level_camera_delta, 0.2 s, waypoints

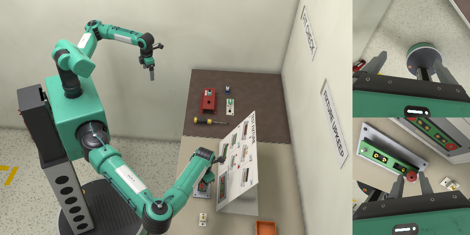R 101 1369 904, -1 100 -1, 56 0 -83, 35. L -178 1208 1553, 0 100 0, 39 0 -92, 110. Base. Camera 1437, -1 71 70, 100 2 0

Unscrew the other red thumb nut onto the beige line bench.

R501500500500559500500 L500500500500500500500 B500500500
